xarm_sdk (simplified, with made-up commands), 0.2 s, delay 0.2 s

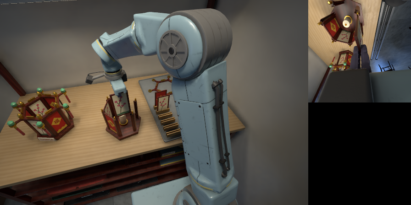R 502 192 328, 0 0 -100, -98 -17 0, 4. Base. Camera 18 164 747, 67 -18 -72, -25 -97 0
arm.set_servo_cartesian([501.9, 191.5, 327.9, -179.8, 0.1, -79.9])
arm.set_gripper_position(42)
base.move(0.0, 0.0, 0.0)

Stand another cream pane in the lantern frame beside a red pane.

arm.set_servo_cartesian([501.7, 192.0, 266.1, -179.8, 0.1, -80.0])
arm.set_gripper_position(0)
